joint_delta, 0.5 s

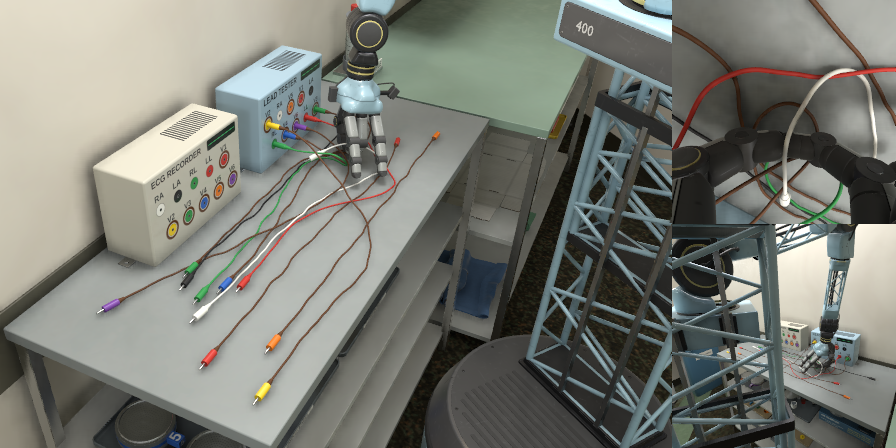R joints 78 66 14 110 -49 8 -106, 326 -499 23, 12 4 -99, 14 99 6, 0, tips 0 -10 157, 30 115 164, 0 6 159, -30 114 165. Torso joints 755. Base. Camera 1052 678 790, -42 -70 -57, -87 49 4

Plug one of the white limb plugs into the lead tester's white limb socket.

R509465505527518504521501t500520485i500485510m500467472r500485510 B500500500
